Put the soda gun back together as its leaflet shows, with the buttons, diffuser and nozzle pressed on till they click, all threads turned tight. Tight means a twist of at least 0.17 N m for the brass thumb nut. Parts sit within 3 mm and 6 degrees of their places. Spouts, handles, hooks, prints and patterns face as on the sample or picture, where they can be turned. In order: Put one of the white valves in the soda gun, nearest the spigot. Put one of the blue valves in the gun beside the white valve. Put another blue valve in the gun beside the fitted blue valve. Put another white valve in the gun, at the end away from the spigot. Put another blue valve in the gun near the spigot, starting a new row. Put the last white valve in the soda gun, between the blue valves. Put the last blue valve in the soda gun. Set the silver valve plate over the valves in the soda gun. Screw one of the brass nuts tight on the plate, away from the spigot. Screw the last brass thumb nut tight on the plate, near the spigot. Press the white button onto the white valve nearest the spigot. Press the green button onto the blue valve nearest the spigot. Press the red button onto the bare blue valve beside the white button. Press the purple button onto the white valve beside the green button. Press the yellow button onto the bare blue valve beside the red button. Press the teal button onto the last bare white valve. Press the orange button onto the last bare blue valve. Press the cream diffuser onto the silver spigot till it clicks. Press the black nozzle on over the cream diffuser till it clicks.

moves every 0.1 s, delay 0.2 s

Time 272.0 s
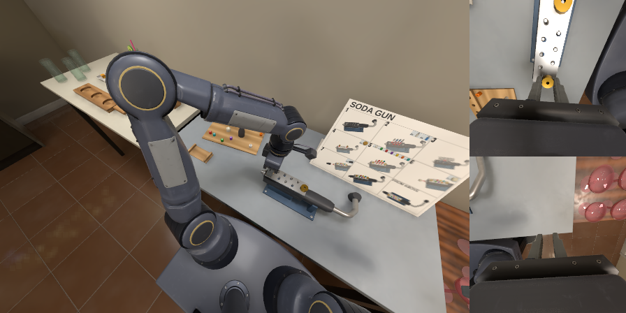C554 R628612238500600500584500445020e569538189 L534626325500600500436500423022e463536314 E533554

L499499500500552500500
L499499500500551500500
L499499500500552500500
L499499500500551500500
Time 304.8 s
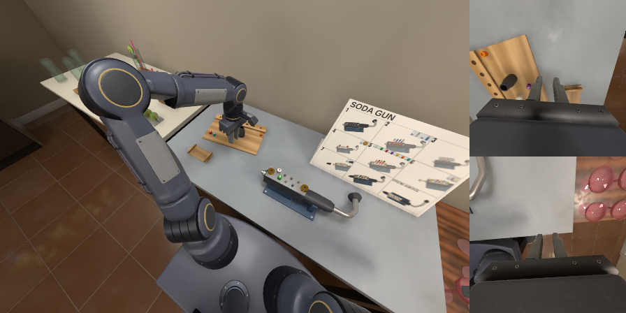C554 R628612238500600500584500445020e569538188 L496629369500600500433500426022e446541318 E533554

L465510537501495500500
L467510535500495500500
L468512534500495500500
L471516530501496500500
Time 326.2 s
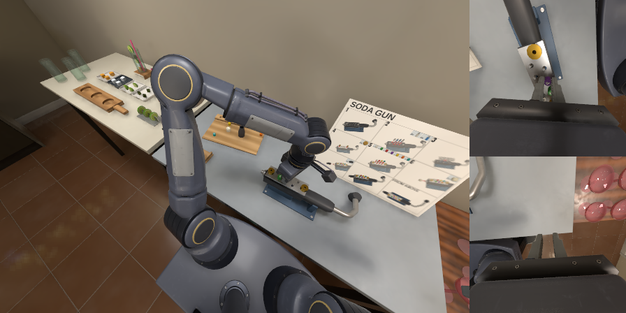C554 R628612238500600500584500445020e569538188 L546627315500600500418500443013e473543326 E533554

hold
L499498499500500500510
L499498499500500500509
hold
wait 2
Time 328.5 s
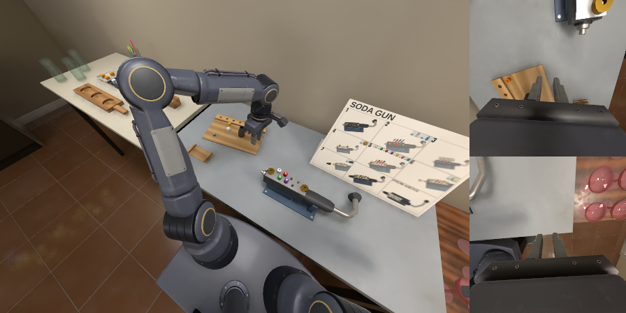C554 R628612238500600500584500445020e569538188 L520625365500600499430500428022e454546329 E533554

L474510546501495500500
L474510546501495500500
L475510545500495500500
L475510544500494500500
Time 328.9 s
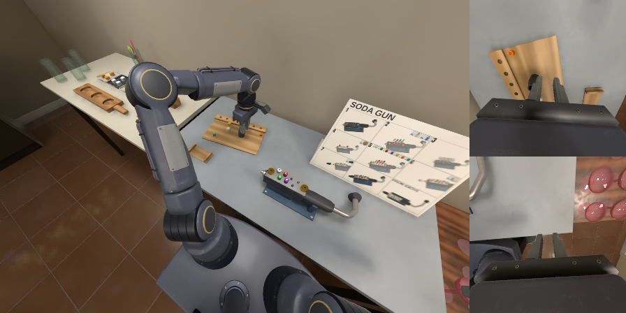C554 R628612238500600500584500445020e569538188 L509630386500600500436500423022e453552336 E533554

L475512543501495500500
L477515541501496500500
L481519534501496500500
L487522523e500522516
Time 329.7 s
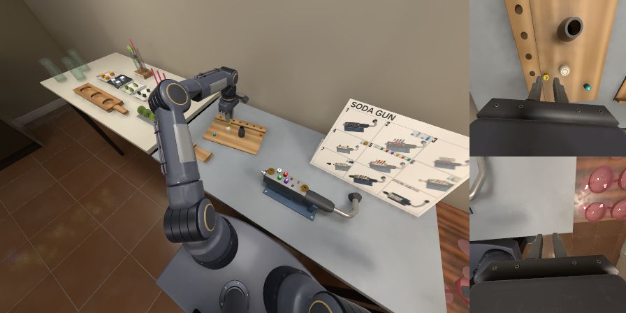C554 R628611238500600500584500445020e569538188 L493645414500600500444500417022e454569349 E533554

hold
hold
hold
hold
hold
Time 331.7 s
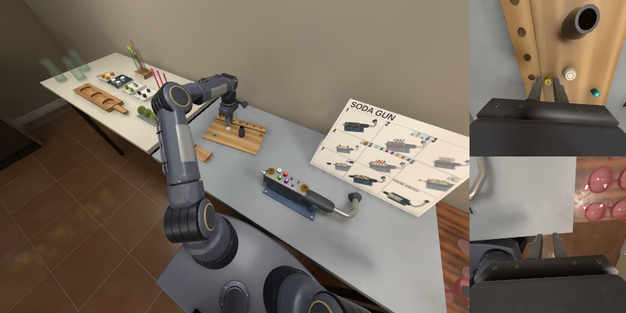C554 R628612238500600500584500445020e569538188 L494650415500600501444501417022e454570350 E533554

hold
hold
hold
hold
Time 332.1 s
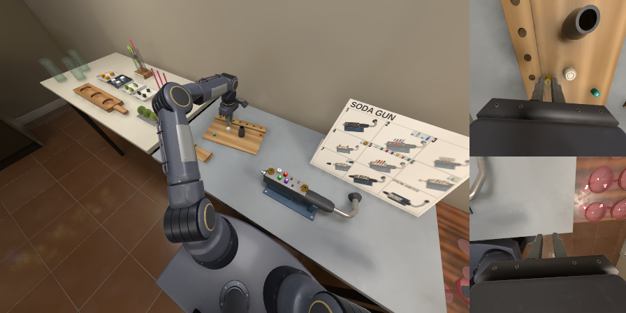C554 R628611238500600500584500445020e569538188 L494650415500600500444500417013e454571351 E533554

L499496499
L499489499
L501476497501499500500
L503464494501497500500
L508459487500496500500
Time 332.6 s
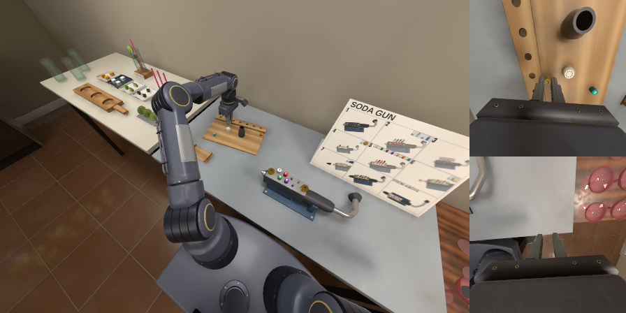C554 R628611238500600500584500445020e569538188 L494645415500600500445500417013e454568349 E533554

L513460478499496500500
L518469469500495500500
L523481461500495500500
L525489458499495500500
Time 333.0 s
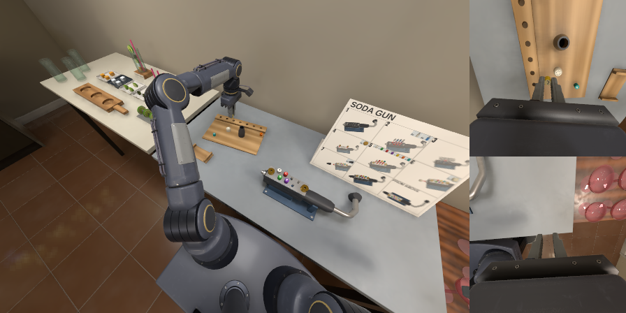C554 R628611238500600500584500445020e569538188 L499629406500600501451501413013e455558342 E533554

L526492457499495500500
L526493456500495500500e501485485
L526493456500495500500
L526493457500495500500
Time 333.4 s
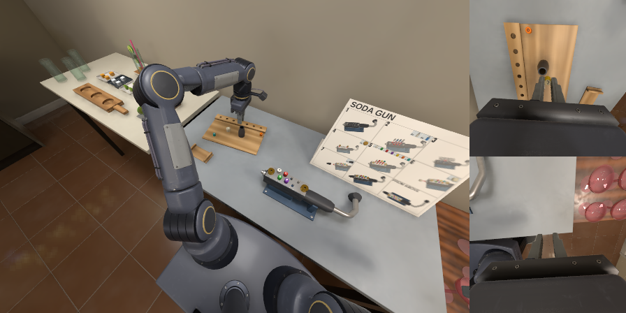C554 R628612238500600500584500445020e569538188 L511625387500600500458500409013e455550334 E533554

L527492456499495500500
L526492456499496500500
L525493457500496499500
L526493457500495499500
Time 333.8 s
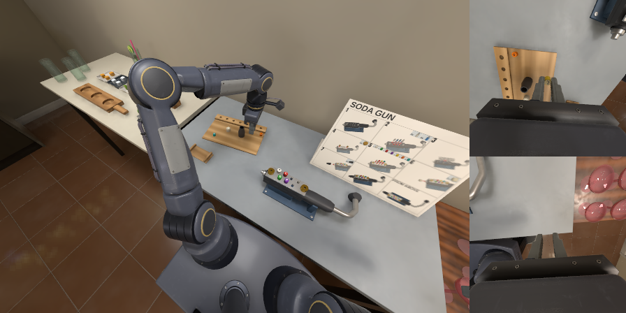C554 R628612238500600500584500445020e569538188 L522622368499600500464500407013e458545328 E533554

L526493456500495500500
L526493456499495500500
L526493457499495500500
L525493457500496500500
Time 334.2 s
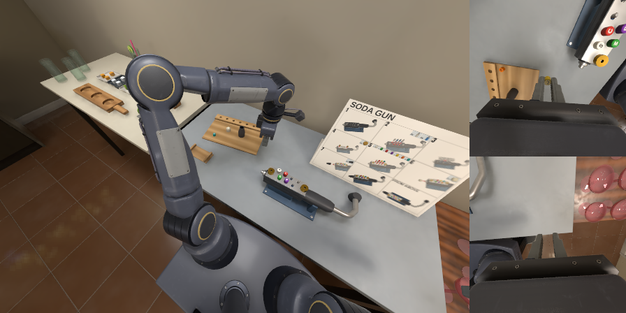C554 R628612238500600500584500445020e569537188 L534619349500600500472500404013e462542324 E533554

L526494455500496500500
L525496457500496500500e518500501
L525497459500496499500
L521502465499496499500
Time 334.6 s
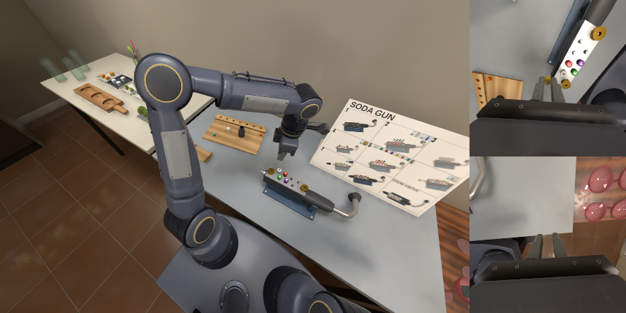C554 R628612238500600500584500445020e569538189 L545617331499600501478500403013e470541323 E533554

L514511475
L508516484
L504514492
L501508497
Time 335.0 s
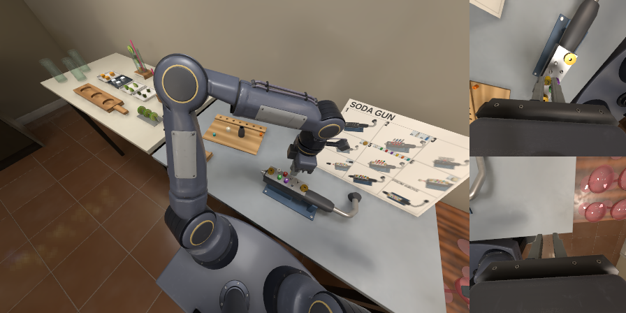C554 R628612238500600500584500445020e569538188 L552621319500600500481500402013e477541324 E533554

hold
L498500500
hold
hold
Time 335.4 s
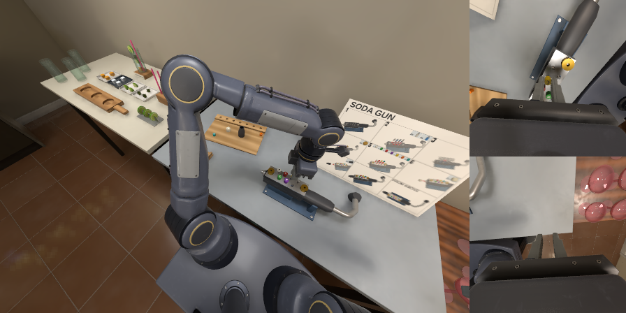C554 R628612238500600500584500445020e569537188 L553624318500600500481500402013e478542324 E533554

hold
hold
hold
L498500500
L498500500500499500500
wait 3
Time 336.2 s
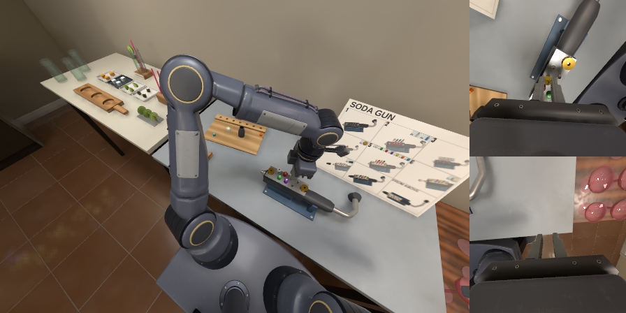C554 R628612238500600500584500445020e569537188 L552624318500600500482500402013e478542324 E533554

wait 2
L499501499
L499503499
L499504499
L499504500
hold
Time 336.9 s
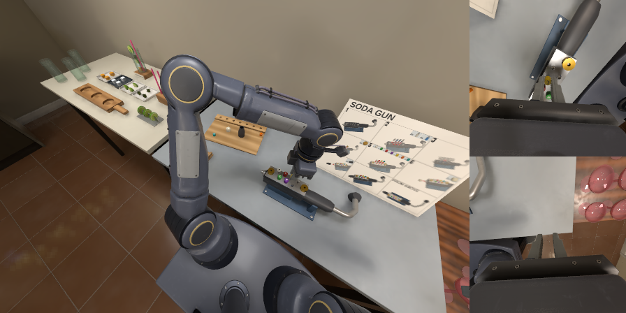C554 R628612238500600500584500445020e569537188 L553625318500600500482500402013e478542325 E533554

hold
hold
L499504499
L499510499
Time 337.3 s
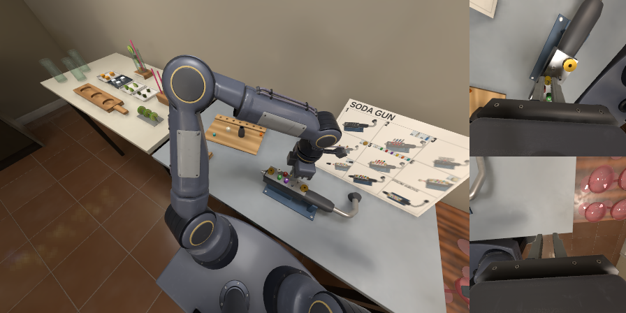C554 R628612238500600500584500445020e569537188 L553626318500600500482500402013e478542325 E533554

L499511499
L499514499
L499514499
hold
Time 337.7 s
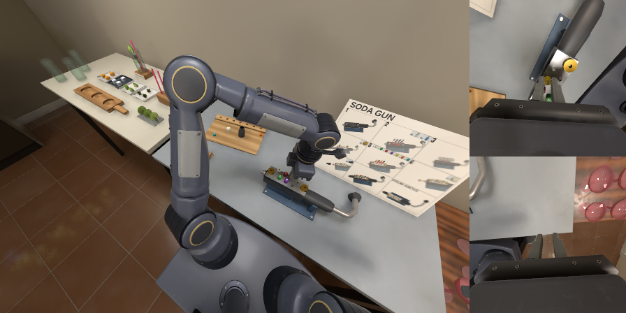C554 R628612238500600500584500445020e569537189 L553627319500600500482500402013e479542325 E533554

L499513499
hold
L499512499
L499508499
L499504499
L499501499
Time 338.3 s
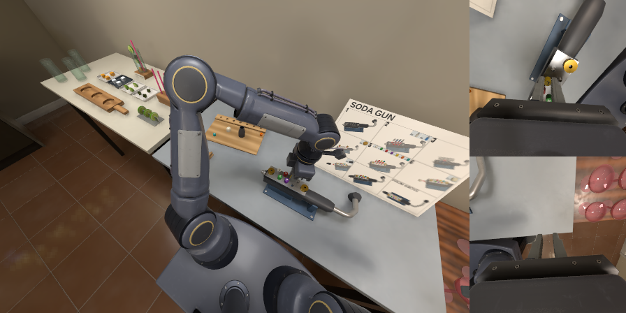C554 R628612238500600500584500445020e569537189 L553627319500600500482500402013e479542325 E533554

L499498499
hold
hold
L499498499500500500510
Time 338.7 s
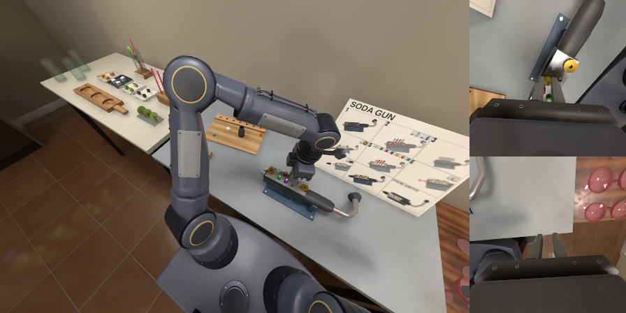C554 R628612238500600500584500445020e569538188 L552627318500600500482500402013e479542325 E533554

L499498499500500500509
hold
hold
hold
hold
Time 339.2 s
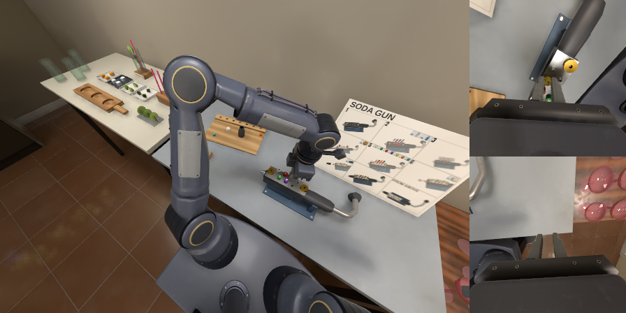C554 R627612238500600500584500445020e569538188 L553627318500600500482500402020e479542325 E533554

L499498500
L499492500
L497484501
L490479507500502500500
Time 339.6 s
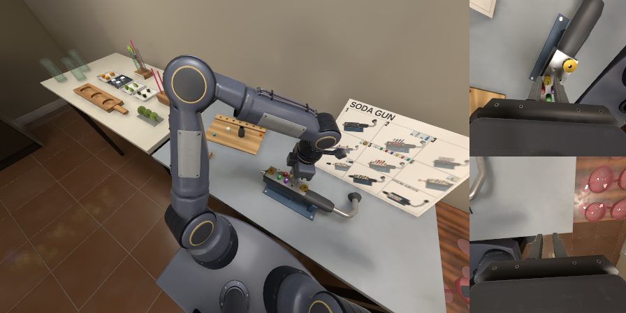C554 R628612238500600500584500445020e569537188 L553626318500600500482500402022e478542324 E533554

L482478516500503500500
L472489525500504500500
L464500533500504500500
L460506536500505500500
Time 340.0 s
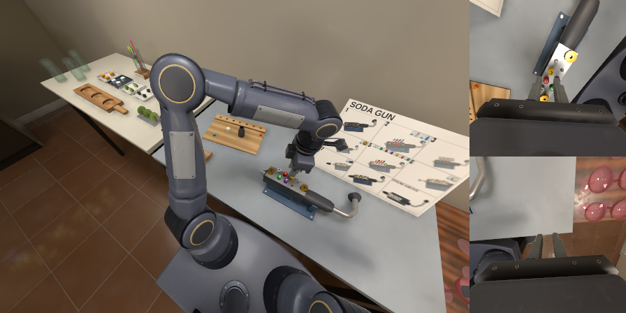C554 R628612238500600500584500445020e569538189 L548618323500600500479500402022e470540322 E533554

L461507536500505500500
L462508535501505500500
L462509534501505500500
L462509535500505500500
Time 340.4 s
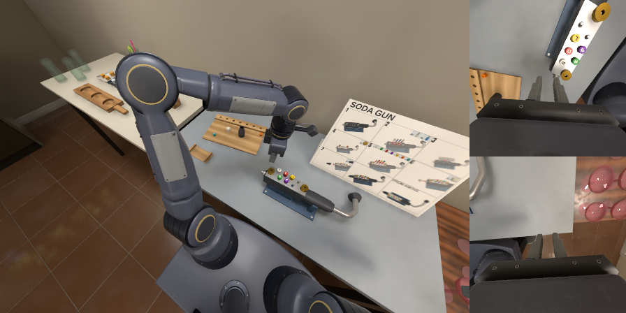C554 R628612238500600500584500445020e569537188 L531620339500600499472500404022e458539319 E533554

L462510535500505500500e484503500
L462511536501505500500
L462511536501505500500
L463510535500505501500
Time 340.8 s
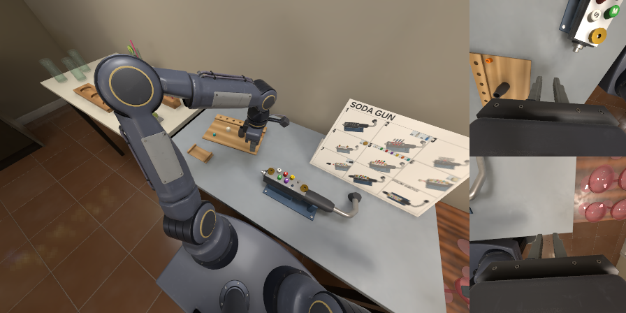C554 R628612238500600500584500445020e569537188 L515625355500600500465500406022e451540318 E533554

L461511535500505501500
L462510535501505500500
L462510535501505500500
L463510534500505500500
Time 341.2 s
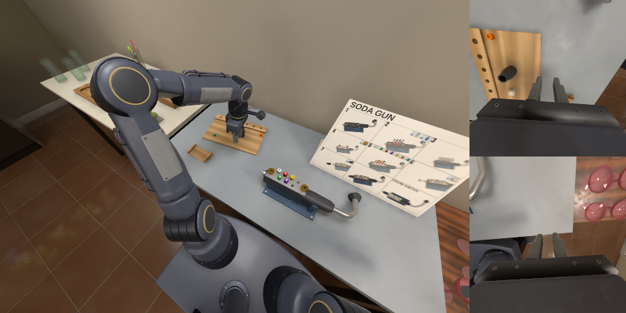C554 R628612238500600500584500445020e569537188 L499630371500600500458500409022e447542320 E533554

L464511534500505500500
L466514532501505500500
L469518528501504500500
L477521520
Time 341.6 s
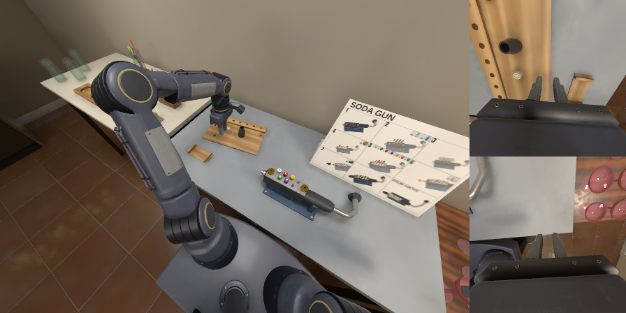C554 R628612238500600500584500445020e569537188 L483635386500600499451500413022e444547326 E533554

L485523513500501500500
L492518507
L496512503
L498506500
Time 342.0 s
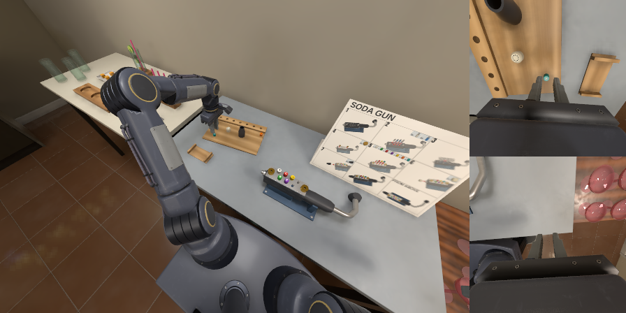C554 R628612238500600500584500445020e569537188 L474644394500600499448500415022e443552332 E533554

hold
hold
hold
hold
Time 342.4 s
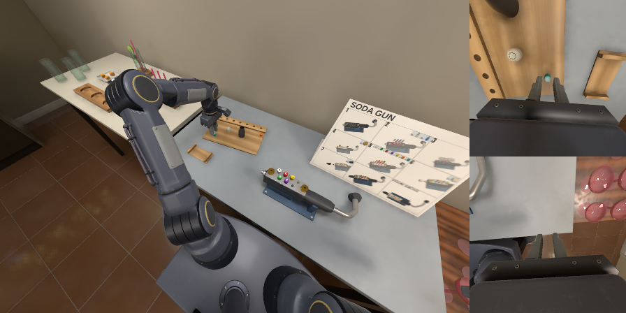C554 R628612238500600500584500445020e569537188 L474647395500600500448500415022e442553332 E533554

hold
L501498499
hold
L500499499
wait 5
L499504499
L499508499
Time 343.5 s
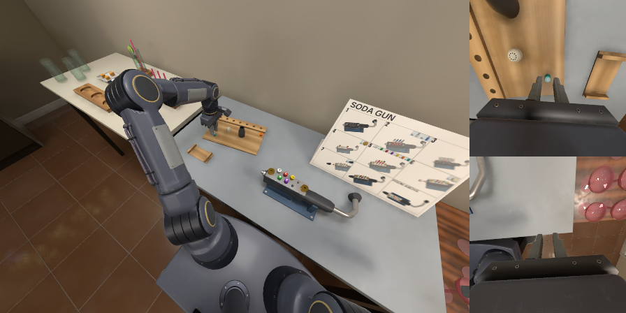C554 R628612238500600500584500445020e569537188 L474647395500600500448500415022e442553332 E533554

L499509499
L499507499
hold
hold
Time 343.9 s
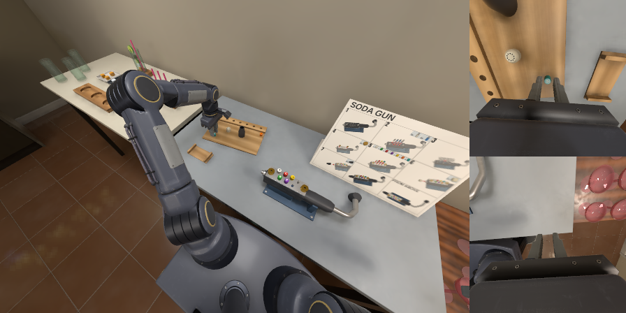C554 R628612238500600500584500445020e569537188 L474650395500600500448500415022e442554334 E533554

L500499499
hold
L500499499501500500478
hold
L499499499500500500500
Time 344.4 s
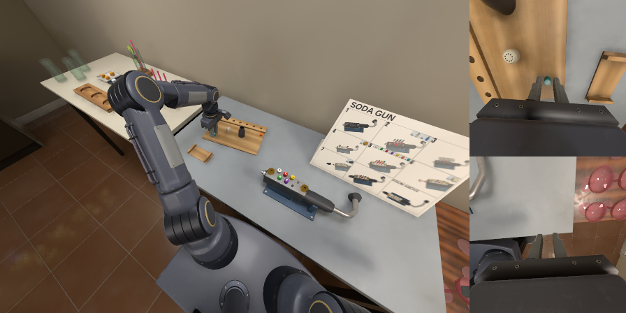C554 R628612238500600500584500445020e569537188 L474650395500600500448500415022e442554334 E533554

hold
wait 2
L500498499
L500491499
L500482499
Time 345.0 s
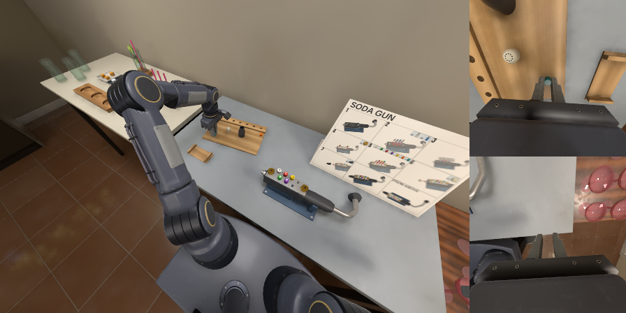C554 R628612238500600500584500445020e569537188 L474650395500600500448500415013e442554334 E533554

L503469496500501500500
L507459492500503500500
L515458485500504500500e502486482
L523465477500504500500
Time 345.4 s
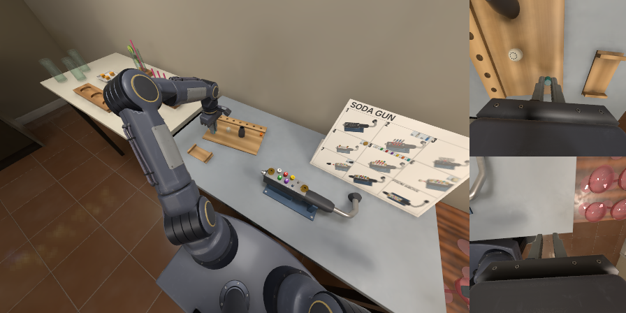C554 R628612238500600500584500445020e569537188 L475641394500600500447500415013e443549328 E533554

L531475470500505500500
L535485466499505500500
L536491465499504500500
L538492463500504500500
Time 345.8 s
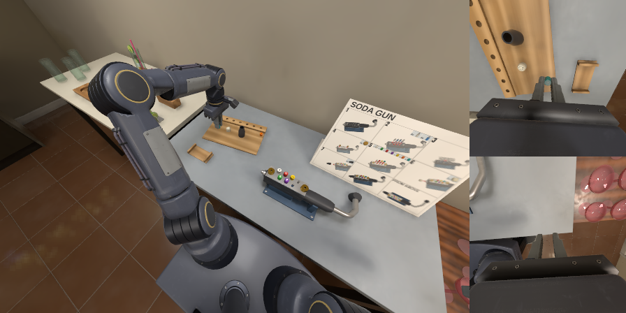C554 R628611238500600500584500445020e569538188 L486627384500600501441500419013e445543321 E533554

L537492464500504500500
L536492464500504500500
L537492464500505500500
L537492464499505499500
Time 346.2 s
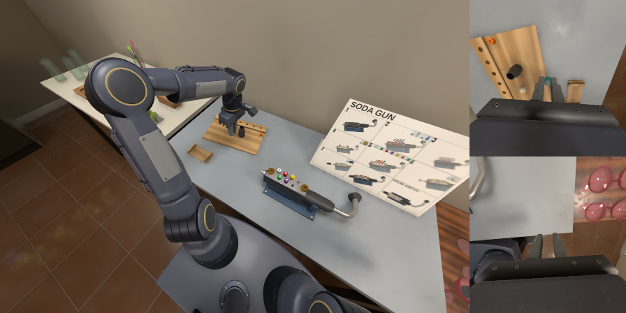C554 R628612238500600500584500445020e569538188 L502624368499600500436500423013e448540317 E533554

L537492464499504499500
L537492464500504500500
L537493465500504500500
L537493464500504500500e517503513
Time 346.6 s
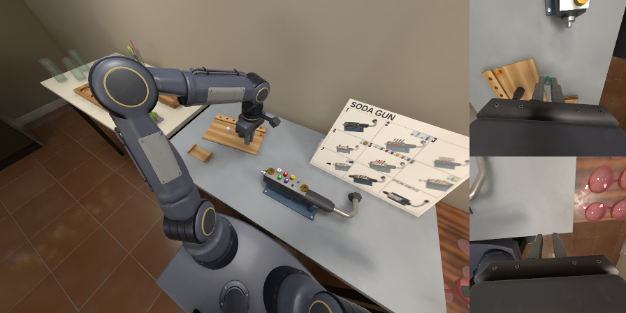C554 R628612238500600500584500445020e569538188 L518620352500600500431500427013e453539318 E533554

L537494465500504499500
L538495464499504499500
L537496463499504500500
L537496463500505500500
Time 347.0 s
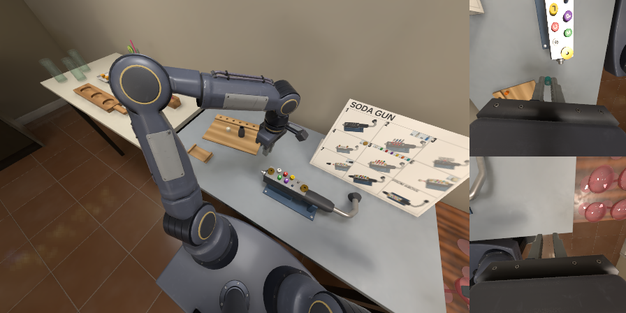C554 R628612238500600500584500445020e569538188 L535618337500600501427500432013e462541323 E533554

L536498465500504499500
L534500467500504499500
L525508475
L517516483
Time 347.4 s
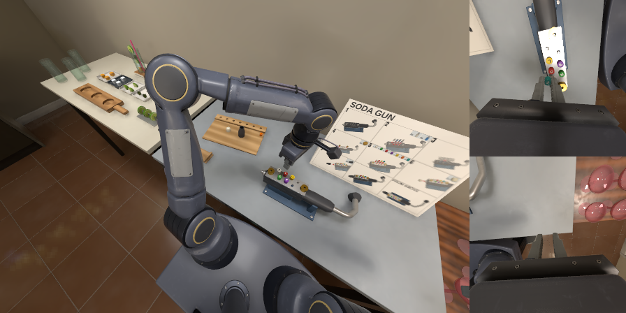C554 R628612238500600500584500445020e569538188 L551617321500600500423500436013e476543326 E533554

L509516491
L502511496500501500500
L499505498
hold
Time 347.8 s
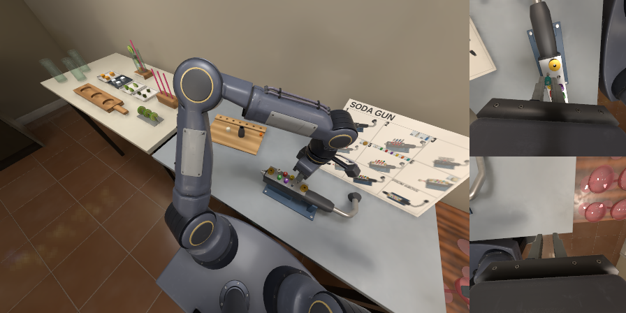C554 R627612238500600500584500445020e568538188 L558623315500600500422500438013e483545328 E533554

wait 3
L498500500
L498500501
hold
L498499500
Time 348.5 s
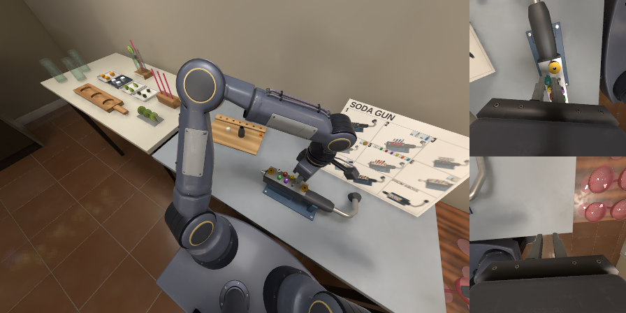C554 R628612238500600500584500445020e569537188 L558624315499600500421500438013e484545328 E533554

hold
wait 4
L499502499
L500504499
L500504499
